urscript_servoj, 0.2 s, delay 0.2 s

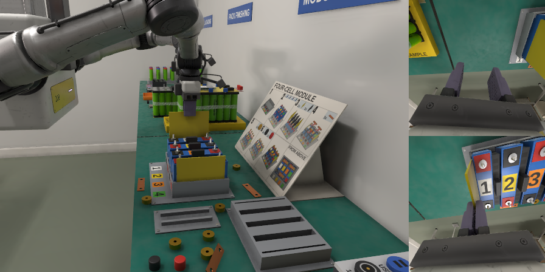R joints 114 11 -115 102 110 -67 79, 459 17 936, 0 0 -100, 5 -100 0, 2. L joints 106 47 -98 116 101 -89 56, 460 200 989, 0 0 -100, -20 -98 0, 46. Torso joints 233. Base. Camera 367 -904 1164, 15 94 -32, 99 -15 2
servoj([1.9834, 0.1930, -2.0113, 1.7834, 1.9271, -1.1647, 1.3737]) # right
rq_move(249) # right
servoj([1.8520, 0.8265, -1.7143, 2.0221, 1.7668, -1.5458, 0.9765]) # left
rq_move(130) # left
set_torso([0.233])
set_base([0.000, 0.000, 0.0000])

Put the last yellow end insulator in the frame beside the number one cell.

servoj([1.9503, 0.1777, -2.0560, 1.7875, 1.8862, -1.1108, 1.3915]) # right
rq_move(254) # right
servoj([1.8534, 0.8264, -1.7135, 2.0216, 1.7684, -1.5470, 0.9762]) # left
set_torso([0.232])
set_base([0.000, 0.000, 0.0001])
